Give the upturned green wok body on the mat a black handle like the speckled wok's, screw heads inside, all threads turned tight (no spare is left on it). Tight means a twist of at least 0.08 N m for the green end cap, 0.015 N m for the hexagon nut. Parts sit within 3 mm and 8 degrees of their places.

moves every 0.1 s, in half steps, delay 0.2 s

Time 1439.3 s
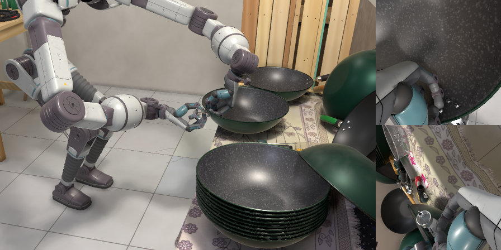C528 R522678623589455504541575448000t524548633i528570636m509556578e398650557 L524678625413547483463417457000t517448632i534437635m509445590e521611730

Lt503507500i498494500
Lt509508500i492494500
Lt512506500i490495500
Lt509502500i492498500
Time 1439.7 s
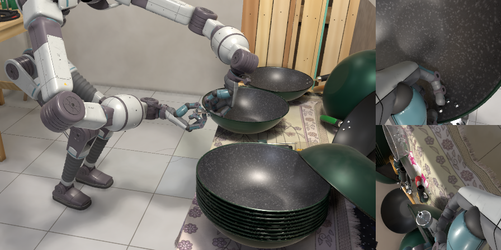C528 R522678623589455504541575448000t524548633i528570636m509556578e398650557 L524678625413547483463417457000t515455633i536430636m509445590e521611730

Lt505497499i497503499
Lt502493499i500506499
Lt501492498i501508498
Lt499494499
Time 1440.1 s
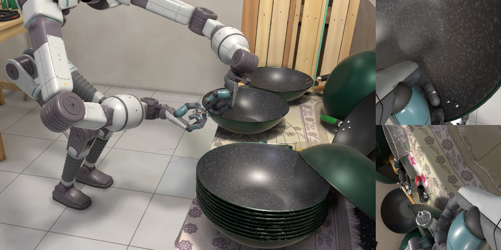C528 R522678623589455504541575448000t524548633i528570636m509556578e398650557 L524678625413547483463417457000t526457633i527429635m509445590e521611730

hold
Lt497498500i501502500
Lt497497500i502502500
Lt496497499i503503499
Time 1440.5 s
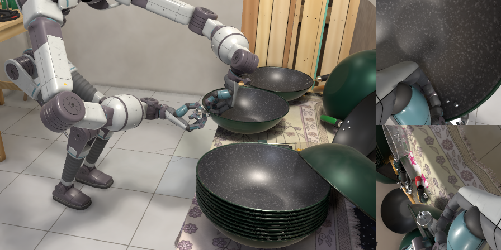C528 R522678623589455504541575448000t524548633i528570636m509556578e398650557 L524678625413547483463417457000t525452632i528434634m509445590e521611730

Lt496496499i503503499
Lt496496499i503504499
Lt497496499i502504499
Lt498496500
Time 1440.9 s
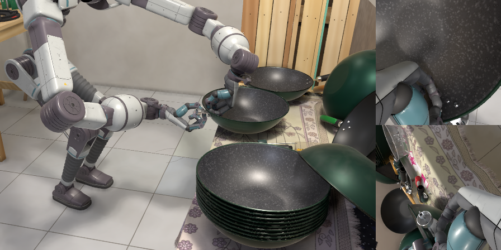C528 R522678623589455504541575448000t524548633i528570636m509556578e398650557 L524678625413547483463417457000t521449632i531435635m509445590e521611730

Lt495502501i503498501
Lt494505501i505495501
hold
Lt500507501i501494501
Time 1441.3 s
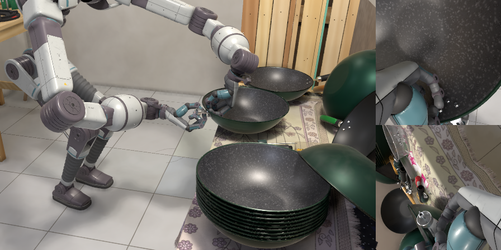C528 R522678623589455504541575448000t524548633i528570636m509556578e398650557 L524678625413547483463417457000t516448632i534437634m509445590e521611730

Lt506507500i494494500
Lt511507500i490494500
Lt511504500i491497500
Lt507500500i495501500
